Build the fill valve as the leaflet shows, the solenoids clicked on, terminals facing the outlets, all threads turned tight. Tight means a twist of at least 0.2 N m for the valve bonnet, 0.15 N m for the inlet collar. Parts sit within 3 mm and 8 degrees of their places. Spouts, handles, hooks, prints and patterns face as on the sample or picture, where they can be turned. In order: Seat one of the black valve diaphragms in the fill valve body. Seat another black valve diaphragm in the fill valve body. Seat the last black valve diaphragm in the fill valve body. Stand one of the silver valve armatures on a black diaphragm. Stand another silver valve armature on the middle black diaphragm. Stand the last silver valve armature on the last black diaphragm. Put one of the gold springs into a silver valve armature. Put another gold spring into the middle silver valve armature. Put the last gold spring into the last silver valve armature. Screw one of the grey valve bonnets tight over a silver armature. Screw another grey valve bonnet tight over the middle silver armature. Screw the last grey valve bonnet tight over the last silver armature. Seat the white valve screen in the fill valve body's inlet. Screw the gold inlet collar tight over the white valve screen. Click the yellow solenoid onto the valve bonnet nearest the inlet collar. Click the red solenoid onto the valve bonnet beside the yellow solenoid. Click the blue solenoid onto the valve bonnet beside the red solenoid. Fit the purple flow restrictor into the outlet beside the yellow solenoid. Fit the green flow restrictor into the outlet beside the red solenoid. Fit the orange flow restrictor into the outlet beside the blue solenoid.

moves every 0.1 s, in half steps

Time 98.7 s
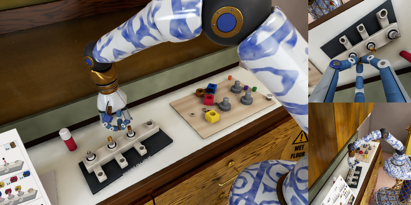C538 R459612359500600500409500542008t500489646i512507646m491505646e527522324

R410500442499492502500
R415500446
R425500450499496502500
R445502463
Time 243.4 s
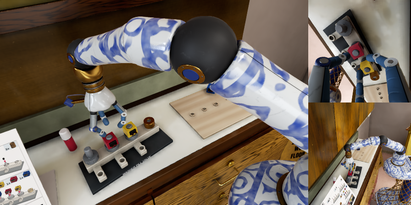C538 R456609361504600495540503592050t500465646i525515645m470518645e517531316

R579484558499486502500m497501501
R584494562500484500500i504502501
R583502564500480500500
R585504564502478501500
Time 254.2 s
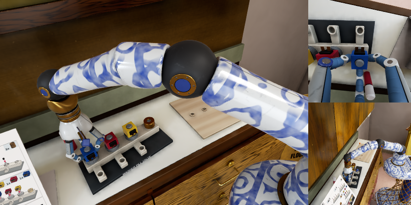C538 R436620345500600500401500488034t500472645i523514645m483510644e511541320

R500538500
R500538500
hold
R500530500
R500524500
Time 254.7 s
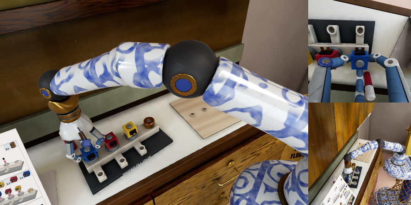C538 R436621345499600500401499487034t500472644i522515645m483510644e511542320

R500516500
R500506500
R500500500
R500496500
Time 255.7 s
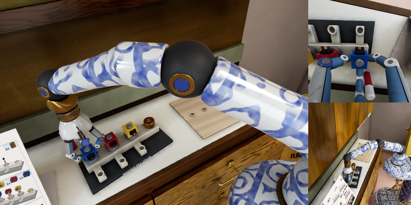C538 R436620345500600500401500487035t500471645i523515645m482510645e511541320

Rt500499500i501500500m499500500
R500496500500498500500t500499500i501500500m499500500
R500486500t500499499i501500499m499500499
R502472501t500498499i501501499m499501499
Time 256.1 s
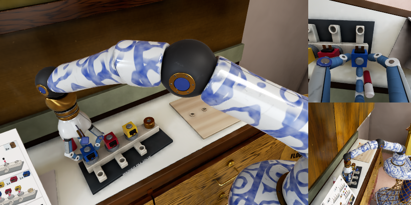C538 R436619345500600500401500487040t500469646i525516646m480511645e511541320

R509454503500502500500t500494500i505502500m491505500e510480491
R522444510500504500500t500499502i500499501m499501502
R548454526500508500500t500507502i494495502
R576470544500512500500t500510501i492494501m502499501
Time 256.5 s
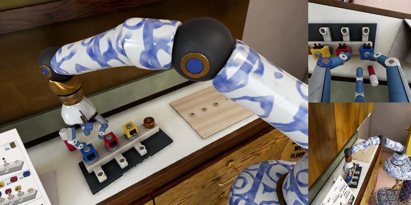C538 R443608349499600500400499491040t500470647i524514647m478513647e516533320

R590484551500514500500t500507500i496497500m503498500
R594494553501516498500t500505500i497498500
R594500553499518497500t500507497i491495496m510495496
R596502553499520497500t500502500i498499500m501500500
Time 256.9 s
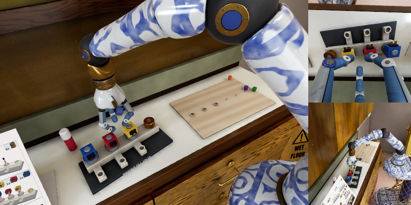C538 R461607359499600500400499502029t500477646i519511646m481511646e529520322

R598502554501520498500
R598502554500522500500
R596504553500524500500m498501501
R598504554501524498500
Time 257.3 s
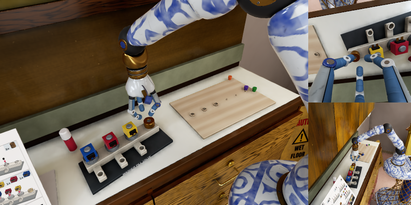C538 R485608373499600500402499521029t500477647i519511647m481512646e540512324

R596502553501524498500
R596502553501524498500
R596502553499524497500
R596502553499526497500
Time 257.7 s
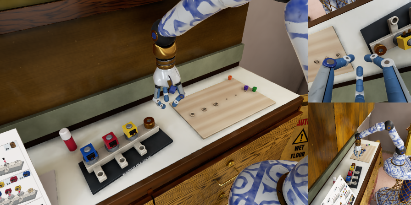C538 R504608383500600500407500537029t500477647i519511647m480512647e548508327

R596504553500526500500
R598502554500526500500
R596502551501526498500
R596504553501526498500
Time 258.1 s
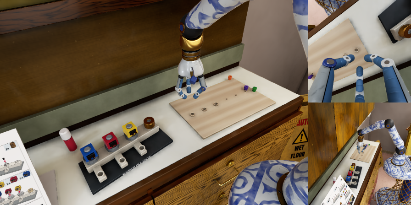C538 R525609394499600499416500554029t500477647i519511647m480512647e555507330

R596504553501526498500
R598502554501526498500
R596502553501526498500e513510528
R596504553500526500500e512514532
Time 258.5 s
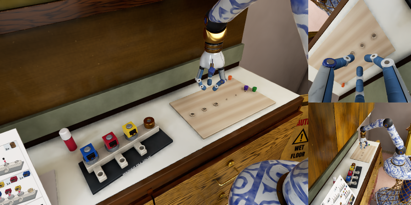C538 R549610408500600499430500572029t500477647i519511647m480512647e559509337

R596504551500524500500
R596502551501522498500
R596502553501522498500
R596504553503522499500
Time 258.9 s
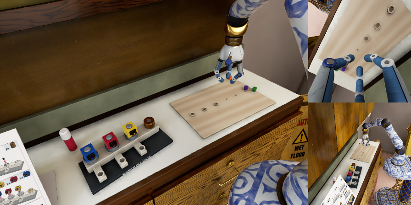C538 R567611418500600499442501582029t500477647i519511647m480512647e564513346

R596512553502520501500
R594518551500518500500
R589520549501516498500
R584524545503516499500
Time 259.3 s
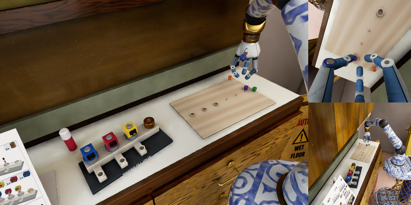C538 R590615431500600499456501590029t500477647i519511647m480512647e571521357

R566542536503514499500
R546560525500510500500
R523554513500506500500
R509536505503504499500
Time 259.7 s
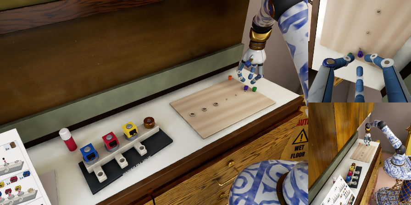C538 R599626436500600499462501593029t500477647i519511647m480512647e576529365

R500516500
hold
hold
hold
hold
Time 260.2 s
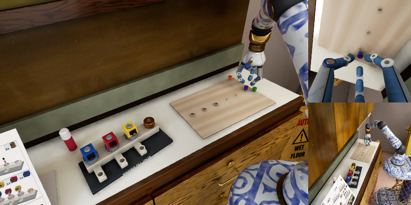C538 R599627435500600500463500593029t500477647i519511647m480512647e576530366

R498508499
R498516499
R498524499500502500500
R498528499
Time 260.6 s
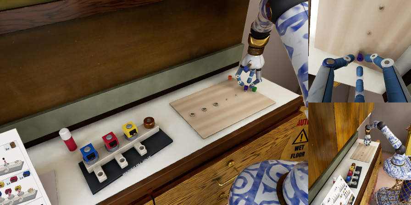C538 R598630435500600500463500593029t500477647i519511647m480512647e575531367

R498524499
R500518500t500503500i498499500m502498500
R500510500t500505500i496498500m504497500
Rt500505500
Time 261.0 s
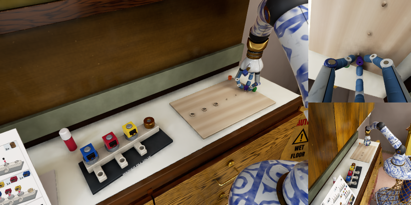C538 R598634435500600500464500593024t500480647i517510647m483510647e575533368

R500498500501498503500t500505500i495497500m504498500
R500498500t500505500i496497500m505498500
R500500500500500500500t500505500i495497500m504498500
R500500500t500505500i495497500m505497500
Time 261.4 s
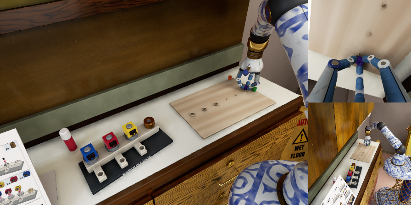C538 R598634435499600500463500593015t500485647i513508647m486508647e576532368

R500498500t500503498i496498498m503498498
R500486500t500506496i491495494m509495495
R500470500t500510494i486492491m513492492
R501446498t500511495m514492492
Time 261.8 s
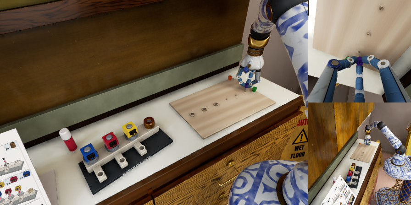C538 R598629435499600500463500593013t500486646i512507646m487507646e576531367

R499424497500498500500m513493492
R488420492500496500500i487492492
R472432484500494500500m513494493e480466467
R448460467498492499500
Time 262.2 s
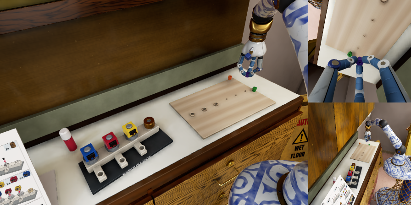C538 R595615434499600501460499592012t500486646i512507646m488506646e574523360

R428484451498492499500
R416480443500492500500
R413468441500492500500
R411470441498490499500
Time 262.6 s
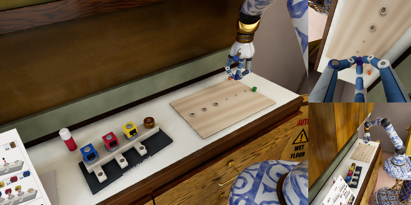C538 R575609420500600501454499589012t500486646i513507646m488507646e567514348

R407482439497490501500
R408492437497490501500
R410496438500490500500
R407498439499490502500
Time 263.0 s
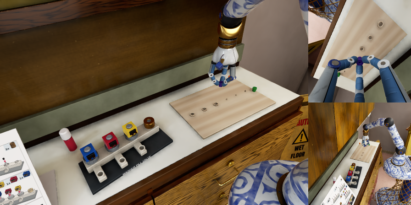C538 R555607406500600501447499585012t500486646i513507646m488507646e562507336

R407500439497488501500
R409500440498488499500t500510495i486491492m513495494
R411500441500488500500
R410498438499488502500
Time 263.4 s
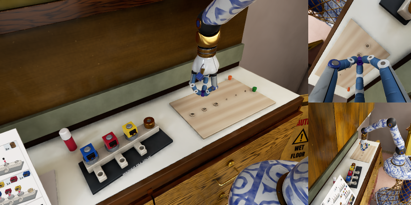C538 R538607394500600501440499580012t500486646i513507646m488507646e559504327

R410498438497488501500
R410500438497490501500
R409500440499490502500
R410500438499490502500
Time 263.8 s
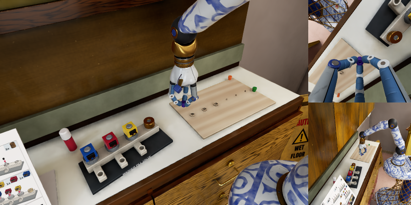C538 R515607379500600500433500574012t500486646i513507647m488507646e555504321

R410500438500490500500
R409500440500490500500
R409500440499490502500
R411502439499492502500
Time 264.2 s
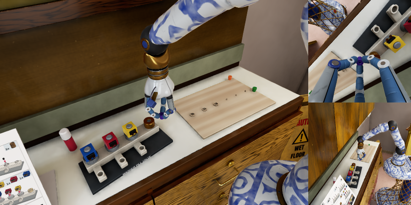C538 R495607365500600500428500569012t500486646i513507647m488507646e549505318

R413506441499492502500e457516483
R418518445499494502500
R428530451499494502500
R456546469
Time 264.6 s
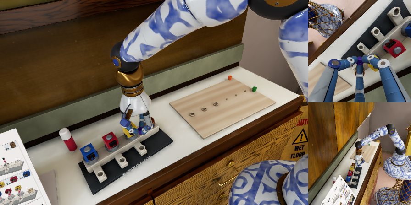C538 R480611355500600500425500566012t500486646i513507647m488507646e539510315

R479558486
R495550496
R500534500
R500518500
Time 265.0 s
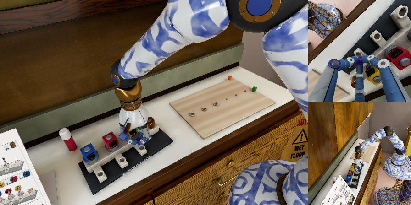C538 R477622353500600500425500566012t500486646i513507647m488507646e534514316

hold
hold
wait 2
R502506501
R504516499
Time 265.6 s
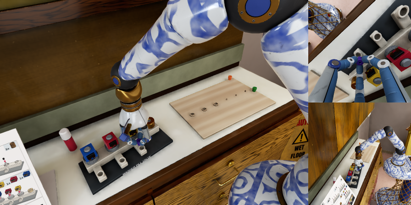C538 R477623353499600500425499566012t500486646i513507647m488507646e533514316

R506522500
R506522500499500497500
R504518499
R500512500500500500500t501510495i485492491m512494493
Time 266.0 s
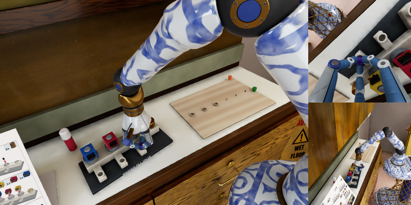C538 R478627353500600499425501566012t500486646i513507647m488507646e532516317

R500506500
hold
hold
R500506500t501513494i481490489m516492491
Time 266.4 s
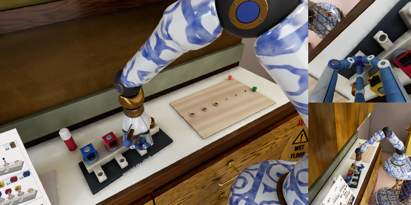C538 R478628353500600500425500566012t500487646i513507646m488507646e531516317

R500510500t501513493m516491490
Rt500504498i493496497m506497497
R500506500500498500500t500499500i501500500m500501500
Rt500498500i501500500m499501500
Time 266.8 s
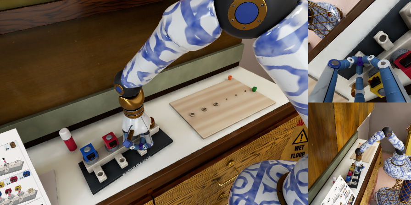C538 R478629353500600500424500565013t500486646i513508647m488507646e531516317

R502504501t500498500i502501500m498501500
R500494500t500497500i502501500m498501500
R500482500500502500500m498501500
R500476500
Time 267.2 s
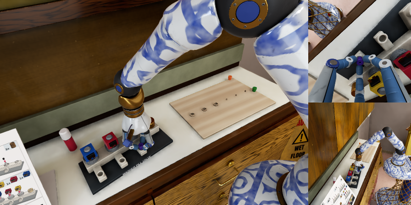C538 R478628353500600500424500565019t500483646i515509647m485509646e532516317

R500478500t500499500
R500486500i501500500
Rt500499501m499501501
hold
